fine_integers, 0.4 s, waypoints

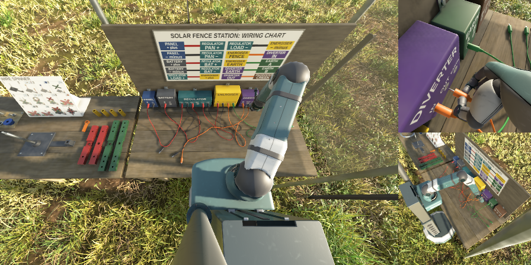R 617 -195 67, 43 46 -77, 0 -86 -51, 2, tips 18 34 106, 18 56 109, 7 46 62. Base. Head 0 64. Camera 2 173 896, 44 0 -90, 0 -100 0
61718,-19475,6721,-25446,1584,-5803,201,1843,3381,10633,1839,5586,10901,678,4578,6185,0,0,0,12,11158

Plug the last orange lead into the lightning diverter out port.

61987,-19626,6701,-25496,1419,-5898,0,1931,4332,10033,2145,4281,10084,681,4578,6110,42,0,11,12,11157
